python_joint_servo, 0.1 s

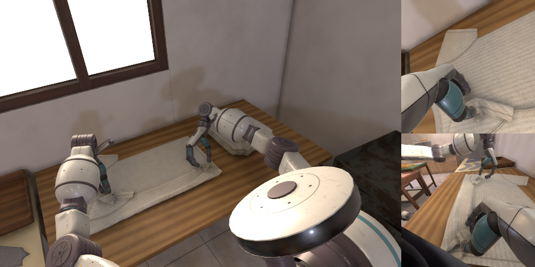R joints 115 27 -71 43 117 -104 -47, 844 -206 43, -58 0 -81, 15 98 -11, 41, tips 21 27 153, 30 89 154, 6 89 154. L joints 113 29 -59 58 64 -99 33, 923 250 46, -52 -9 -85, -84 -15 52, 40, tips 21 -28 154, 30 -89 154, 6 -88 155. Torso joints 282. Base. Camera -66 318 962, 71 -40 -58, -52 -86 -3
right.servo_j([2.012, 0.468, -1.241, 0.742, 2.037, -1.821, -0.817])
right.gripper.move(0.041)
right.move_thumb(0.021, 0.027, 0.153)
right.move_index(0.030, 0.089, 0.154)
right.move_middle(0.006, 0.089, 0.154)
left.servo_j([1.968, 0.504, -1.034, 1.015, 1.116, -1.726, 0.573])
left.gripper.move(0.040)
left.move_thumb(0.021, -0.028, 0.154)
left.move_index(0.030, -0.089, 0.154)
left.move_middle(0.006, -0.088, 0.155)
torso.move(0.282)
base.move(0.000, 0.000, 0.000)

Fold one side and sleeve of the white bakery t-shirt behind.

right.servo_j([2.018, 0.525, -1.266, 0.843, 2.056, -1.731, -0.743])
right.gripper.move(0.056)
right.move_thumb(0.021, 0.018, 0.153)
right.move_index(0.030, 0.098, 0.154)
right.move_middle(0.006, 0.098, 0.154)
left.servo_j([1.959, 0.527, -1.031, 1.075, 1.103, -1.712, 0.592])
left.gripper.move(0.054)
left.move_thumb(0.021, -0.019, 0.154)
left.move_index(0.030, -0.097, 0.154)
left.move_middle(0.006, -0.097, 0.155)
